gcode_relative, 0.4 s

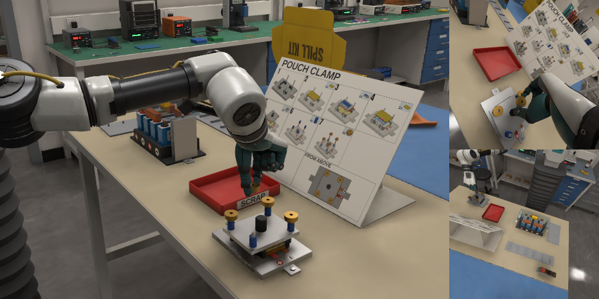R 447 -577 125, 0 0 -100, 91 40 0, 12, tips 16 27 124, 16 63 125, 7 45 63, -10 42 56, -22 41 51. Base. Camera -61 -1116 514, 58 71 -40, 77 -64 -1

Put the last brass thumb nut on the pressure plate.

G91 G1 X-0.3 Y0.6 Z0.5 A0.0 B0.0 C0.0 S0.0
M100 (base) 3.6 -19.1 -5.9
